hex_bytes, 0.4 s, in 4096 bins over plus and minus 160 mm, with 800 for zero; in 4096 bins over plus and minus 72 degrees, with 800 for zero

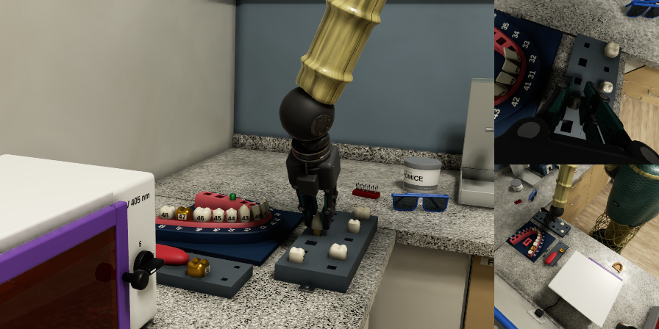R 142 311 959, 20 86 48, 93 0 -38, 20. Base. Camera 380, 1 23 97, 100 -2 0

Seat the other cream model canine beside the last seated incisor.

9B86E560787F7F9730FFF800800800
